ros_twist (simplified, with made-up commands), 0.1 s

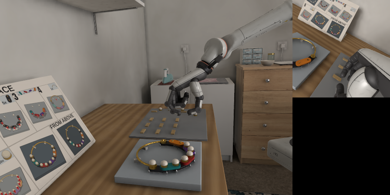R 536 -133 75, 8 20 -98, 94 -33 1, 9, tips 24 45 154, 25 88 157, 9 61 105, -14 57 93, -30 57 83. Base. Camera 812 626 334, -17 -96 -22, -98 18 -6

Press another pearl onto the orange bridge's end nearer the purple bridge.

twist: {linear: {x: -0.166, y: -0.271, z: -0.002}, angular: {x: 0.02, y: 0.07, z: -0.51}}
gripper: {position: 0.009}
thumb: {thumb_x: 0.000, thumb_y: 0.000, thumb_z: 0.000}
index: {index_x: 0.000, index_y: 0.000, index_z: 0.000}
middle: {middle_x: 0.000, middle_y: 0.000, middle_z: 0.000}
ring: {ring_x: 0.000, ring_y: 0.000, ring_z: 0.000}
little: {little_x: 0.000, little_y: 0.000, little_z: 0.000}
cmd_vel: {linear: {x: 0.000, y: 0.000}, angular: {z: 0.00}}
